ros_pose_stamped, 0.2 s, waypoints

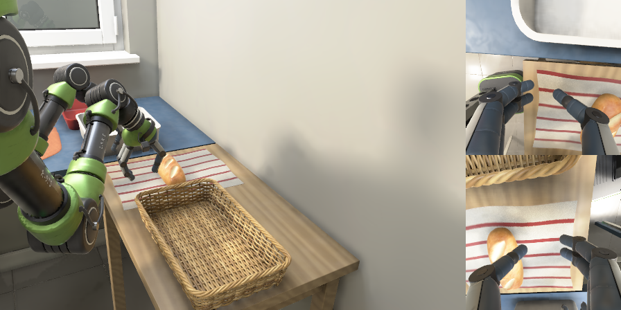R 487 164 875, 6 5 -100, -97 22 -4, 50, tips 0 -34 145, 12 33 147, -12 34 146. L 471 364 872, 0 0 -100, 98 -21 0, 30, tips 0 24 146, 12 -23 147, -12 -23 147. Base. Camera 42 -697 1389, 60 67 -43, 76 -65 5
right_pose: {position: {x: 0.4872, y: 0.1642, z: 0.8754}, orientation: {x: -0.624, y: 0.780, z: 0.004, w: 0.039}}
right_gripper: {position: 0.0502}
right_thumb: {thumb_x: 0.0000, thumb_y: -0.0338, thumb_z: 0.1451}
right_index: {index_x: 0.0115, index_y: 0.0334, index_z: 0.1465}
right_middle: {middle_x: -0.0115, middle_y: 0.0335, middle_z: 0.1464}
left_pose: {position: {x: 0.4708, y: 0.3635, z: 0.8724}, orientation: {x: 0.779, y: 0.627, z: -0.001, w: 0.002}}
left_gripper: {position: 0.0296}
left_thumb: {thumb_x: 0.0000, thumb_y: 0.0237, thumb_z: 0.1456}
left_index: {index_x: 0.0115, index_y: -0.0230, index_z: 0.1466}
left_middle: {middle_x: -0.0115, middle_y: -0.0230, middle_z: 0.1466}
base: {forward: 0.0000, left: 0.0000, turn_left: 0.000}

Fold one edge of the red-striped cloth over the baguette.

right_pose: {position: {x: 0.4526, y: 0.1483, z: 0.8634}, orientation: {x: -0.625, y: 0.781, z: 0.001, w: 0.016}}
right_gripper: {position: 0.0364}
right_thumb: {thumb_x: 0.0000, thumb_y: -0.0276, thumb_z: 0.1451}
right_index: {index_x: 0.0115, index_y: 0.0271, index_z: 0.1465}
right_middle: {middle_x: -0.0115, middle_y: 0.0281, middle_z: 0.1464}
left_pose: {position: {x: 0.4723, y: 0.3633, z: 0.8606}, orientation: {x: 0.781, y: 0.624, z: 0.000, w: -0.004}}
left_index: {index_x: 0.0115, index_y: -0.0231, index_z: 0.1467}
left_middle: {middle_x: -0.0115, middle_y: -0.0231, middle_z: 0.1467}
base: {forward: 0.0000, left: 0.0001, turn_left: 0.000}
